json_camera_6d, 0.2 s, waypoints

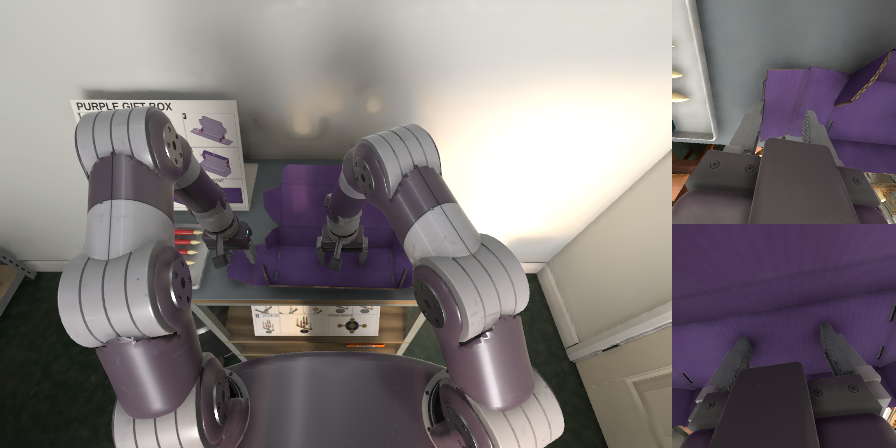R 16 90 860, 0 57 82, 100 1 -1, 92. L -240 82 832, 7 57 82, 100 -1 -7, 54. Base. Head 0 55. Camera 770, 0 -57 -82
{"right": {"position": [0.016, 0.090, 0.860], "rotation": [0.014, -0.822, 0.570, 1.000, 0.012, -0.008], "gripper": 0.092}, "left": {"position": [-0.240, 0.082, 0.832], "rotation": [0.033, -0.820, 0.571, 0.997, -0.010, -0.072], "gripper": 0.054}, "base": [0.000, 0.000, 0.000], "head": [0.001, 0.960]}

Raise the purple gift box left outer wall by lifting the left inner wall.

{"right": {"position": [0.016, 0.095, 0.866], "rotation": [0.014, -0.821, 0.571, 1.000, 0.006, -0.015], "gripper": 0.093}, "left": {"position": [-0.222, 0.073, 0.821], "rotation": [0.040, -0.820, 0.571, 0.996, -0.016, -0.093], "gripper": 0.050}, "base": [0.000, 0.000, 0.000], "head": [0.001, 0.962]}
